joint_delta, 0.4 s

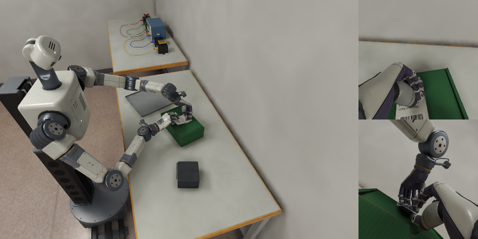R joints 36 16 -66 93 -57 -36 92, 620 87 919, 78 37 -50, 44 23 87, 19, tips 15 28 124, 24 61 125, 7 62 125, -10 41 62, -22 40 55. L joints 60 24 -56 80 39 -76 92, 698 96 912, 10 -51 -85, -78 -57 25, 6, tips 15 -36 124, 21 -57 125, 4 -57 125, -12 -55 120, -28 -60 109. Torso joints 682. Base. Camera 538 -845 1807, 8 72 -69, 99 -11 0

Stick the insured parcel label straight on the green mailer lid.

R489515498529506490489501t500499500i500500500m500500500r500500504l500500502 L496499499499499503501499t500500500i500500500m500500500r498490504l500500500 B500500500
